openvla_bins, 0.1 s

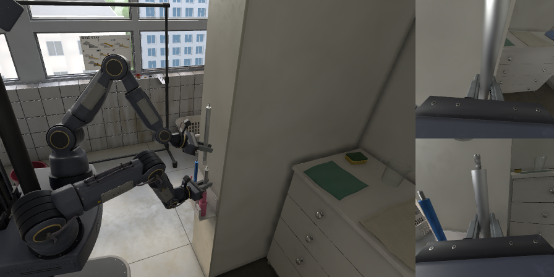R 2 215 1329, 77 -22 60, 62 46 -63, 19. L 6 43 1212, 87 25 43, 24 55 -80, 19. Base. Camera 1715, 7 -83 -55

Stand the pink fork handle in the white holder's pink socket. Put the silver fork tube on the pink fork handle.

128 128 128 128 128 128 21 131 130 129 128 128 128 27 128 128 128
